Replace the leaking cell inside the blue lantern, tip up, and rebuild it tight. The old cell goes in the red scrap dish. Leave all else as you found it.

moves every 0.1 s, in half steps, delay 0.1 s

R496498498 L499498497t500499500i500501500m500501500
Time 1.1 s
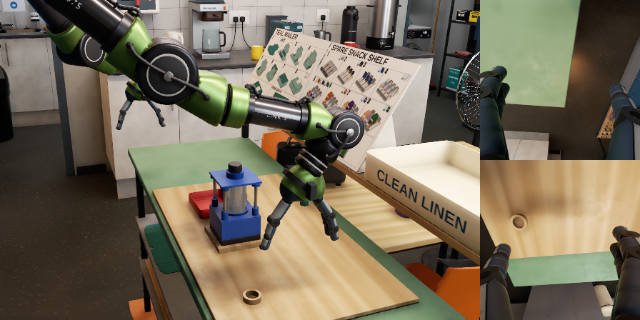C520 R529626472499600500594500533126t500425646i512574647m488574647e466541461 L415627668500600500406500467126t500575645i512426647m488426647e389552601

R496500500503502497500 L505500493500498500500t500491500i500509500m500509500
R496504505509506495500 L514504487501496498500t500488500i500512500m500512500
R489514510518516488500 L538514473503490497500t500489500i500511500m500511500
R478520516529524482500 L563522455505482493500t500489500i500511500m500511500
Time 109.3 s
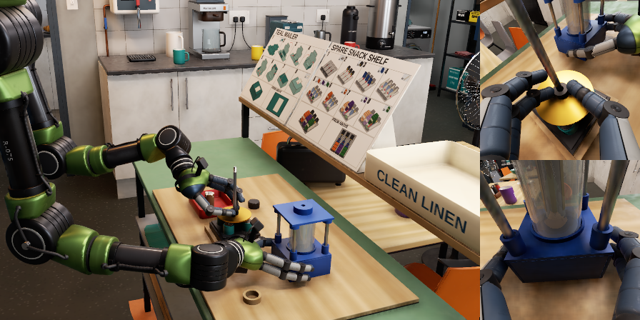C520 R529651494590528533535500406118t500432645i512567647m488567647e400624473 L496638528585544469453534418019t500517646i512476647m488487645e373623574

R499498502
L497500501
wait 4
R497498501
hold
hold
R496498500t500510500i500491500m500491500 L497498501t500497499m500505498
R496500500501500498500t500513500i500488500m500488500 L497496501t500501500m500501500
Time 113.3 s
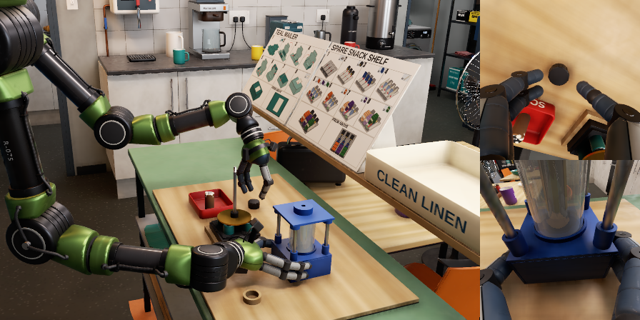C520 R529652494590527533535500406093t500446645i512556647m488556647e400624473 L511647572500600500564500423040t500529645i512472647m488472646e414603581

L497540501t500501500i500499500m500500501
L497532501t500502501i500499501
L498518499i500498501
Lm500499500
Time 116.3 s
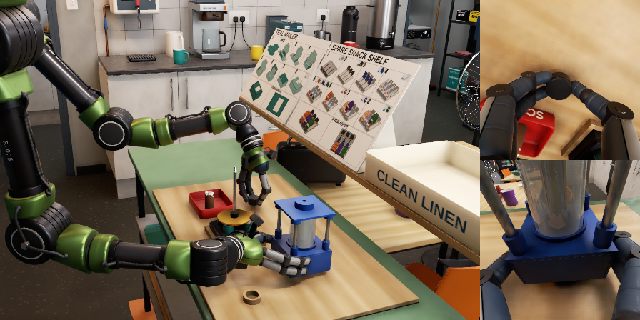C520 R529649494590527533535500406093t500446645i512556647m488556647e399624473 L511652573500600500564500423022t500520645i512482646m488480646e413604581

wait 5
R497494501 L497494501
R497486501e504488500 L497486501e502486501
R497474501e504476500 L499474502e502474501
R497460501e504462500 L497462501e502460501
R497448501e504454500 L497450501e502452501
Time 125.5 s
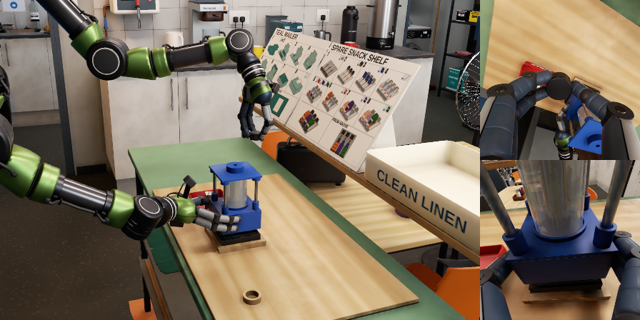C520 R491642527591526533534500406093t500446645i512556647m488556647e380576470 L511604573500600500564499423022t500520645i512482646m488480646e413556581

R498512499
Li500508497m500513495
Lt500487495m500514495
hold
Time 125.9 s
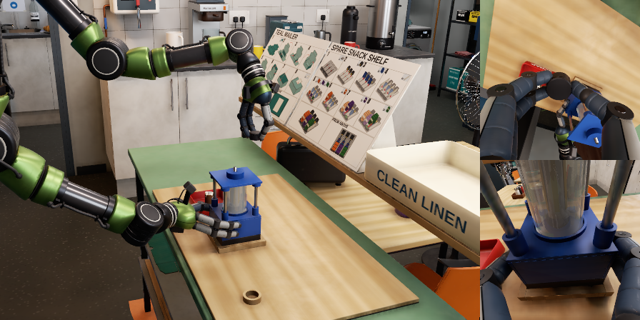C520 R491645527591526533534500406093t500446645i512556647m488556647e382576471 L511604573500600499564499423022t500520645i512482646m488480646e413556581

hold
Rt500524499i500480500m500480500 L492496488501496498500
Rt500499500i500500501m500500501 L489496471501494498500
Rt500499500i500501500m500501500 L478494440502488501500
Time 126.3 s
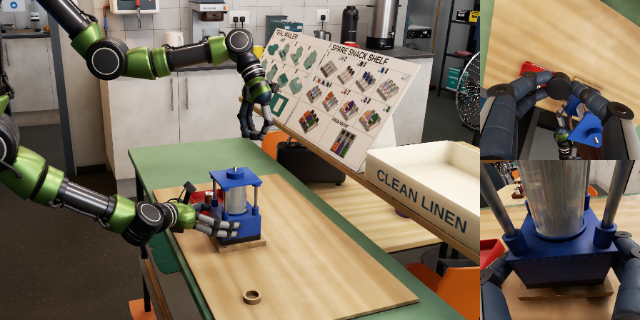C520 R491645527591526533534500406093t500446645i512557647m488557647e382576471 L511604572500600500565499424022t500520645i512482646m488481646e413556581

Rt500498500i500502500m500502500 L469492415502480501500
Rt500497500i500503500m500503500 L463488390502476501500
R496500500t500490500i500507500m500507500 L457486377503472499500
R488498497499500502500t500487500i500510500m500509500 L456486370503472499500
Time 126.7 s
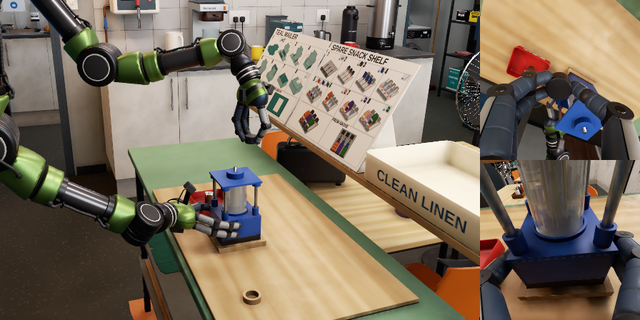C520 R491645527591526533534500406100t500443645i512560647m488560647e382576471 L507603560500600501572500430022t500520645i512482646m488481646e408559575

R477496492t500491500i500505500m500505500 L454488369500470500500
R459492484 L457494379500472500500
R444490478499500502500t500500501 L463506395500476500500
R432484475 L475518428500484500500
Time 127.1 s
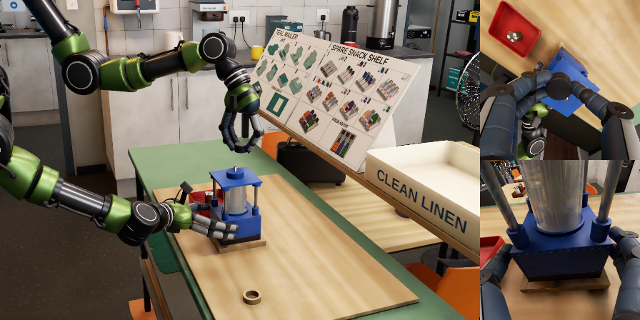C520 R488644526591527533534500406120t500431645i512568647m488568647e379576470 L500601538500600502583501444022t500520645i512482646m488481646e403562566

R426478475499498502500 L484526461
R422472475 L491522485500496500500
R425468476
R439470480
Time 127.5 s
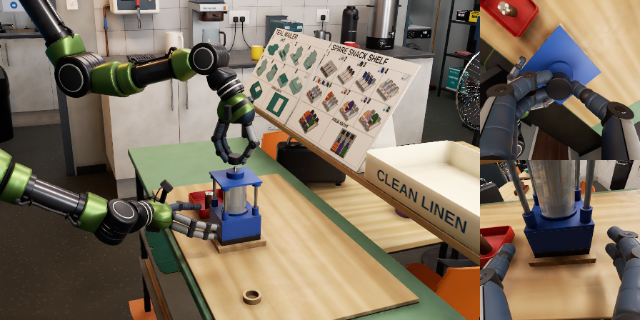C520 R476641521590528533535500406119t500431646i512567647m488568647e366573466 L497605528500600502586501450022t500520645i512482646m488481646e401563562

R456476485
hold
R488494497
hold
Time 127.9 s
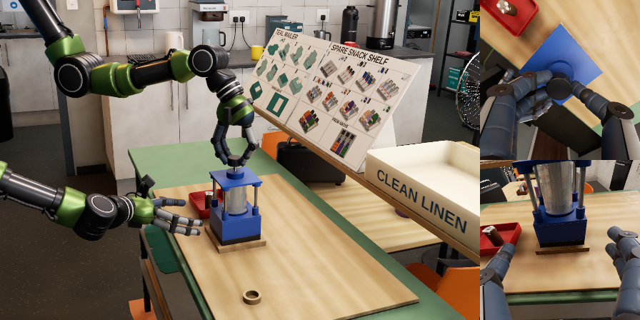C520 R468637518590529533535500406119t500431646i512567647m488568647e357570464 L497605528500600502587501450022t500520645i512482646m488481646e400563562

R497498501
hold
hold
L497498503
L498500504
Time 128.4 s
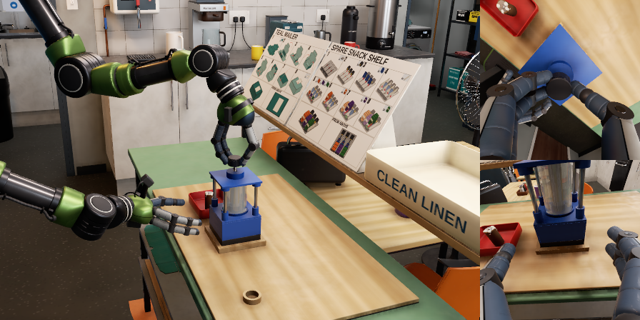C520 R468637518590528533535500406119t500431646i512567647m488568647e357569464 L497605528500600502587501450022t500520645i512482646m488481646e400563562

L500504504
L500508504
L499512502
L497512501
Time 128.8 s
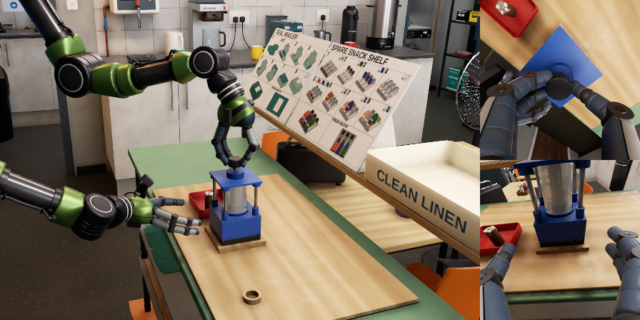C520 R468637518590528533535500406119t500431646i512567647m488568647e357569464 L497606529500600502587501450022t500520645i512482646m488481646e401563563

L497510501
hold
L497502501
hold
